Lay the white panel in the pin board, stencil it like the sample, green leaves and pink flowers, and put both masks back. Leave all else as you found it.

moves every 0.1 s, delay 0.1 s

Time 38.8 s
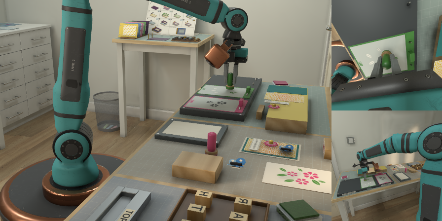C519 R561594604500600499594500467021

R495505507
R495502504
R494502503
R493502503
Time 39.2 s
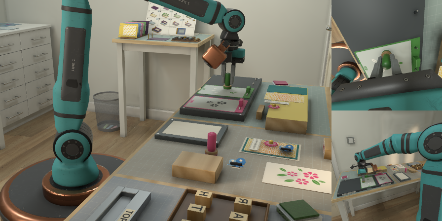C519 R560595607500600500594500467021

R493502503
R493501503
R495498502
R494494501
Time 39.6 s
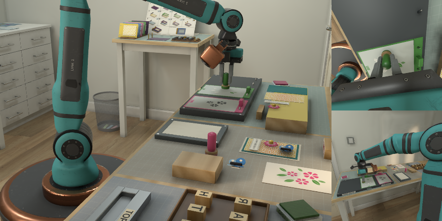C519 R558595608500600500594500467021

R483494499
R471496498
R472501498
R482504499
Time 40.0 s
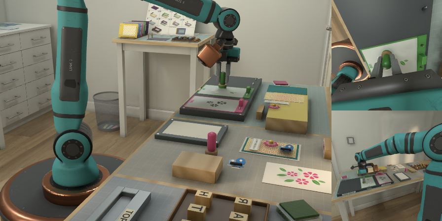C519 R554594607500600500594500467021

R492505500
R495503501
R495502501
R494502502
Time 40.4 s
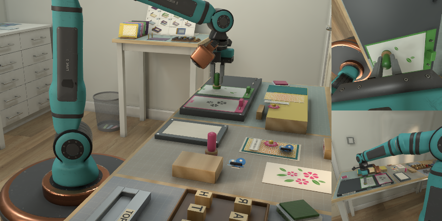C519 R550595607500600500594500467021

R495502502
R495501502
R496498501
R497495499
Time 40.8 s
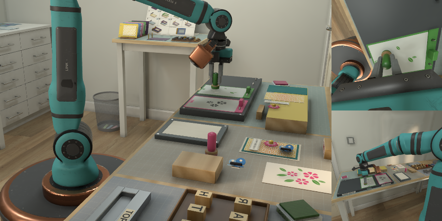C519 R549595607500600500594500467021

R497494487
R496496475
R496501476
R497505485
